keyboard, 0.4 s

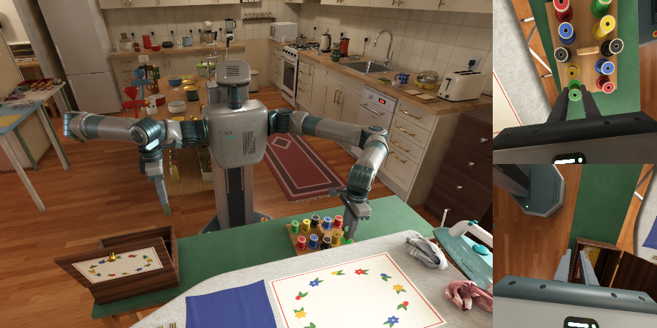R -307 597 725, 1 100 0, 29 0 -96, 20. L 365 777 722, 1 100 0, -15 0 99, 29. Base. Camera 1633, -2 54 84, 100 3 0

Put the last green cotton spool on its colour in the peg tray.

L> f11 x4
